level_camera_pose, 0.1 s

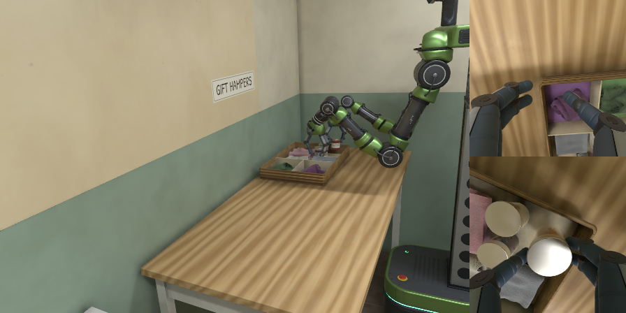R 558 613 2174, 0 100 -1, 100 0 -1, 46, tips 0 -31 144, 12 32 147, -12 31 146. L 348 532 1708, 0 100 -1, -77 0 64, 43, tips 0 31 145, 12 -29 147, -12 -29 147. Base. Camera 1500, -2 29 96, 100 8 0
R640653793500600499600500499046t500500500i500500500m500500500 L587633677500600499423500564043t500500500i500500500m500500500 B500500500

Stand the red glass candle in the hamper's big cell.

R640655793500600499600500499031t500521494i500482496m500484496 L587633677500600499423500564042
